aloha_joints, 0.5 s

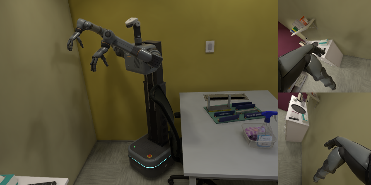R joints 23 121 14 114 114 -77 35, 477 -333 1397, 0 0 -100, 100 0 0, 96, tips 17 -13 122, 29 106 123, 6 107 125, -18 107 121. L joints 75 67 -37 113 73 -98 57, 577 176 1328, 0 0 -100, -100 0 0, 96, tips 17 13 122, 29 -106 123, 6 -107 125, -18 -107 121. Torso joints 742. Base. Camera 1325 1451 1722, -59 -70 -39, -73 67 -9
[1.306, 1.171, -0.649, 1.981, 1.272, -1.708, 0.990, 1.00, 0.017, 0.013, 0.122, 0.029, -0.106, 0.123, 0.006, -0.107, 0.125, -0.018, -0.107, 0.121, 0.398, 2.111, 0.238, 1.982, 1.987, -1.342, 0.605, 1.00, 0.017, -0.013, 0.122, 0.029, 0.106, 0.123, 0.006, 0.107, 0.125, -0.018, 0.107, 0.121, 0.742, 0.000, 0.000, 0.000]

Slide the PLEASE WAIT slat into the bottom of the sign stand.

[1.305, 1.166, -0.655, 1.968, 1.267, -1.702, 0.982, 1.00, 0.017, 0.013, 0.122, 0.029, -0.106, 0.123, 0.006, -0.107, 0.125, -0.018, -0.107, 0.121, 0.344, 2.149, 0.263, 1.965, 2.012, -1.309, 0.593, 1.00, 0.017, -0.013, 0.122, 0.029, 0.106, 0.124, 0.006, 0.107, 0.125, -0.018, 0.107, 0.121, 0.742, -0.049, 0.001, -0.033]
